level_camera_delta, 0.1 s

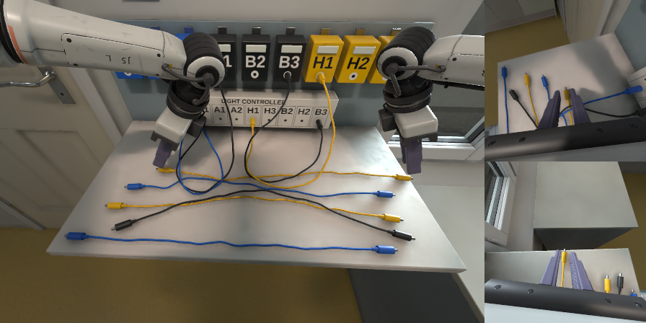R 384 350 325, 49 87 -11, -21 0 -98, 23. L -187 350 345, -49 87 8, 16 0 99, 23. Base. Camera 406, 0 73 69, 100 0 0

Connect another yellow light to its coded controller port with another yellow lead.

R500500501500500500500 L499500502 B500500500
